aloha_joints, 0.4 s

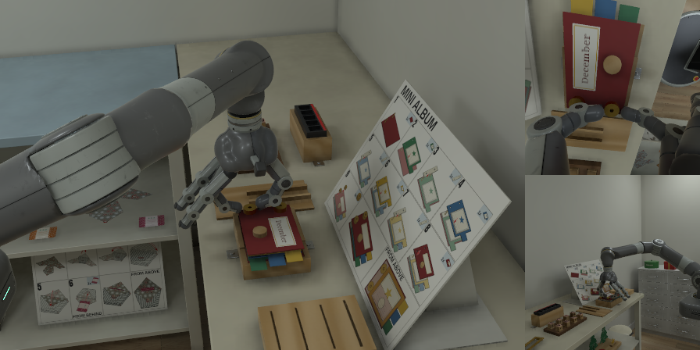R joints 18 60 82 91 -90 99 -155, 568 289 61, 0 0 -100, -97 -23 0, 25, tips 0 -25 158, 30 124 157, 0 23 160, -30 125 157. Torso joints 655. Base. Camera 612 -726 746, -1 86 -52, 100 0 -3
[0.310, 1.050, 1.431, 1.584, -1.578, 1.732, -2.708, 0.17, 0.000, -0.025, 0.158, 0.030, 0.124, 0.157, 0.000, 0.023, 0.160, -0.030, 0.125, 0.157, 0.655, 0.000, 0.000, 0.000]

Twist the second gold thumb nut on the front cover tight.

[0.314, 1.062, 1.444, 1.587, -1.597, 1.741, -2.687, 0.12, 0.000, -0.020, 0.158, 0.030, 0.125, 0.157, 0.000, 0.018, 0.160, -0.030, 0.125, 0.157, 0.656, 0.000, 0.000, 0.000]
